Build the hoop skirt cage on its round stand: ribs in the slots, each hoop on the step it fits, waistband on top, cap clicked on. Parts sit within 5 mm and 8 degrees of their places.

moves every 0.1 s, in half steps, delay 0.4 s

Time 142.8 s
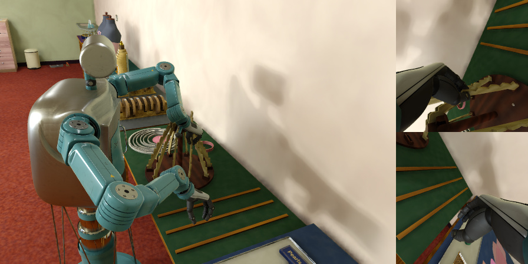C526 R511691458506598483585504553032t516523624i521570625m504570625e455619391 L498673579486592536406500465003t515464625i521447626m504445625e462600617

R534472475513528500500 L500530500
R524480483509520502500 L500520500
R512490490504512501500 L500510500
R505496496 L500504500
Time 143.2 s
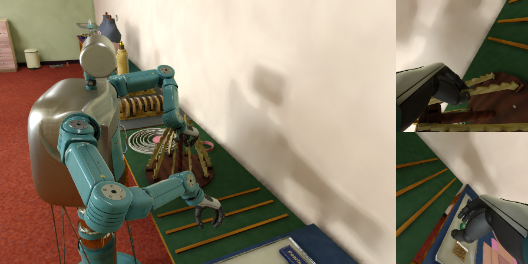C526 R519685450501600494595501531032t516523624i521570625m504570625e452617389 L496680581488592536409505459003t515464625i521447626m504445625e463604617

hold
hold
hold
hold
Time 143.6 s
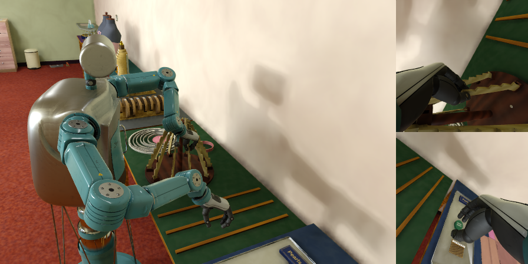C526 R524681447500600500598500518032t516523624i521570625m504570625e452616389 L496683581488592536409505459003t515464625i521447626m504445625e463605616

L500500500500498500500
L500500500501496498500
L501500502501494498500
L501502502501494498500
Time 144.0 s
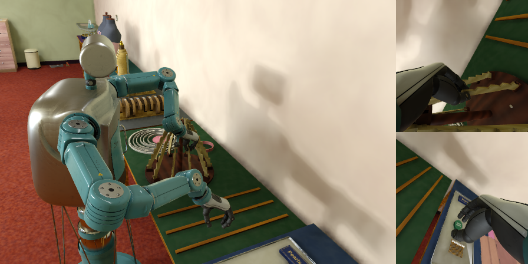C526 R524681447500600500598500518032t516523624i521570625m504570625e452616389 L496684581489592536409505459003t515464625i521447626m504445625e463605616

L500504500501494498500
L500506500501494498500
L500506500501496498500
L500510500501498498500
